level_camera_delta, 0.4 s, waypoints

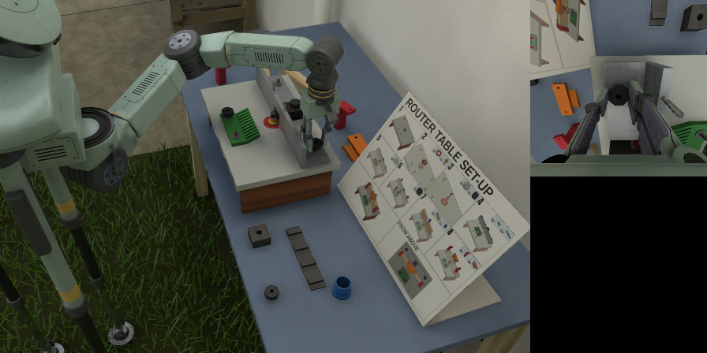R 135 862 986, 0 100 0, -96 0 -28, 31. Base. Camera 1030, 0 71 70, 100 -1 0

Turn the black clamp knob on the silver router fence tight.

R500500500500605500494 B500500500
